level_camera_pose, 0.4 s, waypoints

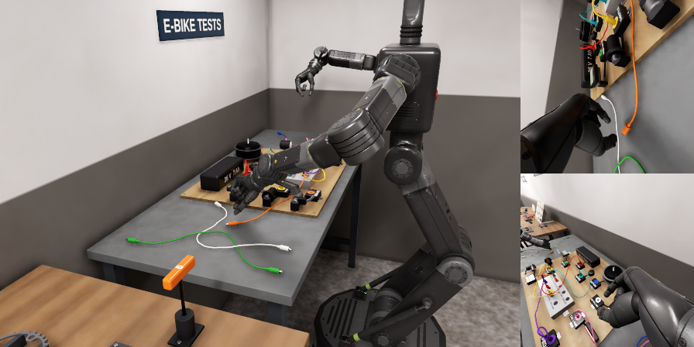R 203 306 1841, 9 82 -57, -99 0 -15, 11, tips 15 29 125, 15 65 126, 6 44 74, -10 41 66, -21 39 60. L -86 542 1135, -58 81 -7, 12 0 -99, 12, tips 14 -28 124, 15 -66 126, 7 -44 74, -10 -40 66, -22 -39 60. Base. Camera 1421, -1 35 94, 100 2 0
R551577710509582443401500485011t500500500i500500500m500500500r500500500l500500500 L479636534442581493512500401012t500500500i500500500m500500500r500500500l500500500 B500500500

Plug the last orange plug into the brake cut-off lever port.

Ri500501500m500500499l501499499 L478647533420558484521503402012t501499500m500500499l501500499
